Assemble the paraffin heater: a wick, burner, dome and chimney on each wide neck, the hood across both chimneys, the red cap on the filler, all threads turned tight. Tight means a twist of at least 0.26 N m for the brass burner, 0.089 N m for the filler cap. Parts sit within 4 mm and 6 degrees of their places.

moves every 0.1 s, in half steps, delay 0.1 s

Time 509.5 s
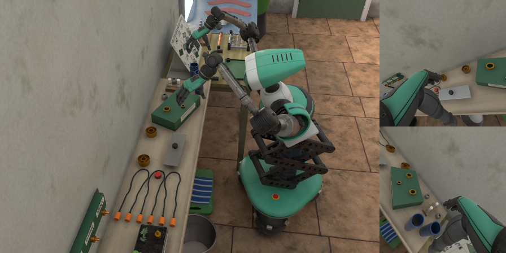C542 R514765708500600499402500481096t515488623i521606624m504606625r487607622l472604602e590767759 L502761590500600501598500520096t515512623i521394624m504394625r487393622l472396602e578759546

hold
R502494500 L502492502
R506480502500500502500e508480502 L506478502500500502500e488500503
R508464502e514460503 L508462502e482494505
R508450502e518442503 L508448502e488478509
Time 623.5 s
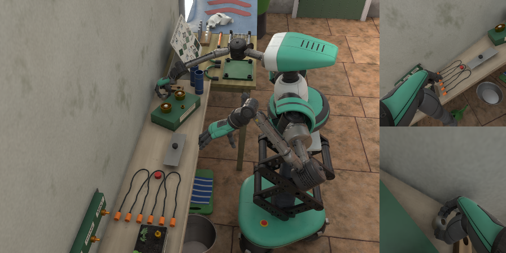C542 R462825684500600500404499529033t515520625i524567626m506569626r490541566l479539559e567760698 L526747500500600500599500485096t515512623i521394624m504394625r487393622l472396602e604756467

Rt501512498i499493498m500498498r500500499l500500499
Rm500499499r500500497l501500497
R500498500t501512498i499494498m500497499
R500488500m500496499r500500497
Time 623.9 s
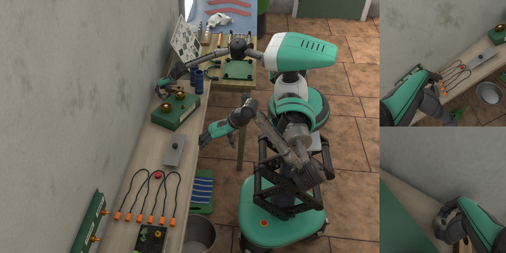C542 R462825684500600500404500529031t515522624i524566626m506568625r490541565l479539558e567760698 L526747500500600500599500485096t515512623i521394624m504394625r487393622l472396602e604756467

R499474498500498500500i499493499r500500497l501500498
R501454488l500500498
R503438477500496500500t501512498r500500497l500500498e503472503
R505426456500494500500i499492498r500500497l500500498e498462496
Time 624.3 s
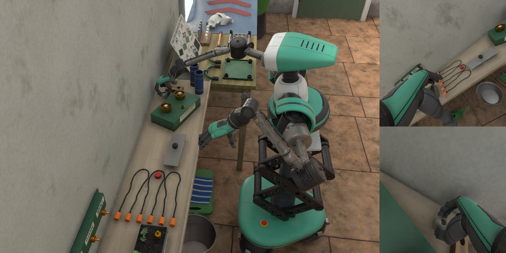C542 R462818682500600500404500528030t515522624i524566626m507568625r490540561l479539555e567757698 L526747500500600500599500485096t515512623i521394624m504394625r487393622l472396602e604756467

R508428439499492498500t502512498l500501498
R509436423500492500500r500501497l500501498
R510450414500492500500
R509460408500494500500
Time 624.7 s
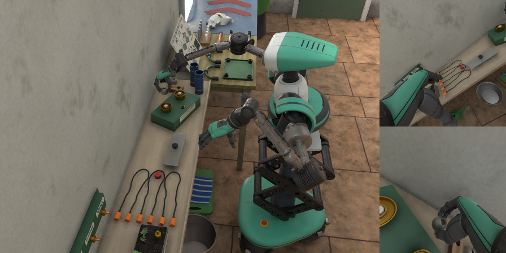C542 R464803668499600500403499523030t515522625i524566626m507568625r491541557l479540552e566750696 L526747500500600500599500485096t515512623i521394624m504394625r487393622l472396602e605756467

R510468406499494498500r499501499l500501499e480478470
R510476410499494498500t502513498e482480469
R510486414500494500500t502514497m500495498r499501499e482488469
R507496429500494500500i498491497r500501499l500501499e482492471
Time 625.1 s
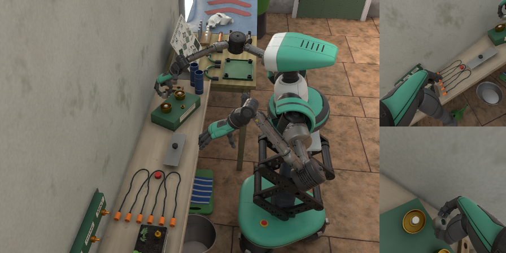C542 R466797648500600500402500518030t515522625i524566626m507568625r490542556l478541551e562747689 L526747500500600500599500485096t515512623i521394624m504394625r487393622l472396602e604756467

R508506444500494500500
R505512467
R502512486
R501510497
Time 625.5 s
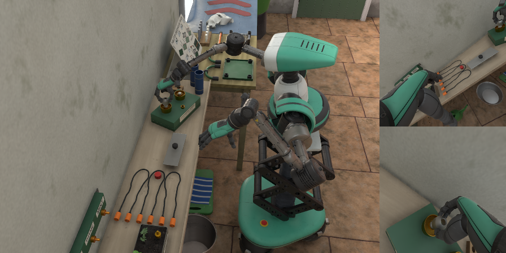C542 R467798638500600500401500515030t515522625i524566626m507568625r490543556l478542551e560747686 L526747500500600500599500485096t515512623i521394624m504394625r487393622l472396602e604756467

hold
hold
R500498500
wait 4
R500502500
R500506500499500498500
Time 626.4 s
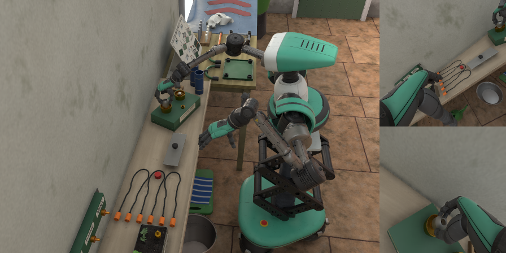C542 R467800638500600500401500515030t515522625i524566626m507568625r490543556l478542551e559747686 L526747500500600500599500485096t515512623i521394624m504394625r487393622l472396602e604756467

R500508500
R500508500
R500508500
R502508499
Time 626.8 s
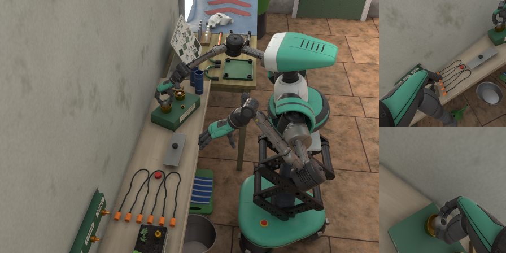C542 R467802638501600500401501515030t515522625i524566626m507568625r490543556l478542551e559748686 L526747500500600500599500485096t515512623i521394624m504394625r487393622l472396602e604756467

R502508499
R500508500
R500510500
R500510500
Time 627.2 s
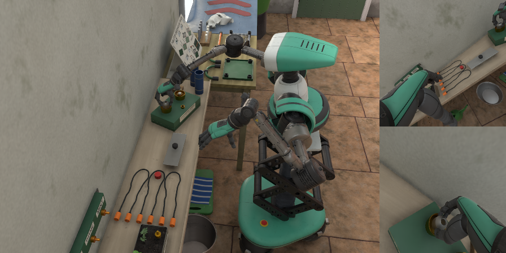C542 R467803638501600500401501515030t515522625i524566626m507568625r490543556l478542551e559749686 L526747500500600500599500485096t515512623i521394624m504394625r487393622l472396602e604756467

R500508500
R500506500
R502504499
R500500500
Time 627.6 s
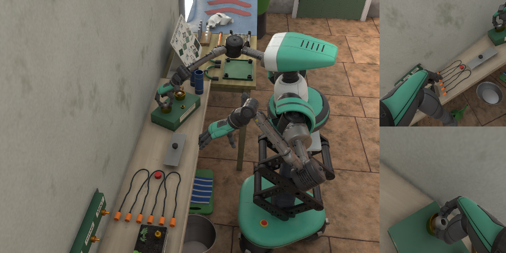C542 R467805638500600500401501515030t515522624i524566626m507568625r490543556l478542551e559750686 L526747500500600500599500485096t515512623i521394624m504394625r487393622l472396602e604756467

R500498500
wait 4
Rt501512498i499493499m499497500
R500500500500498500500t500504500i500497500m500499500
Rt500499500i500501500m500501500
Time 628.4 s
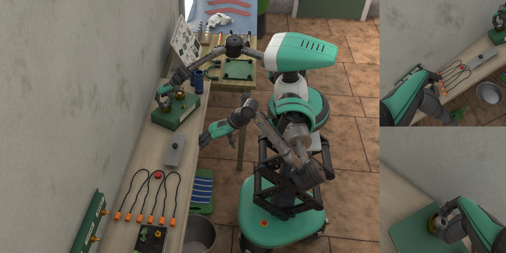C542 R467805638501600500401501515030t515522624i524566626m506568625r490543556l478542551e559750686 L526747500500600500599500485096t515512623i521394624m504394625r487393622l472396602e604756467

Rt500499500
Rt500498500i500502500m500502500
Rt500497500i500503500m500502500
Rt500494500i500508500m500506500r500500501l500500501
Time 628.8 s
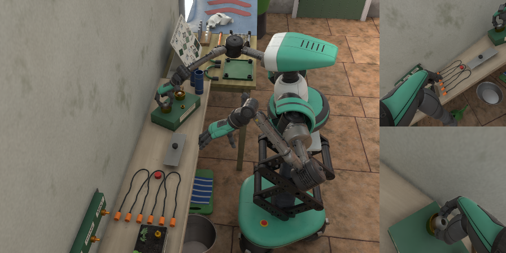C542 R466805638501600500401501514032t515521625i524566626m506570625r490543556l478542551e559750686 L526747500500600500599500485096t515512623i521394624m504394625r487393622l472396602e604756467

Rt501489500i500516500m500511500r500499504l500498504
Rt501488500i500517500m500512500r500497505l501497504
Rt501487500i500518500m500511501r500498506l501499503
R500502500t500496500i500508500m500502501l501498503
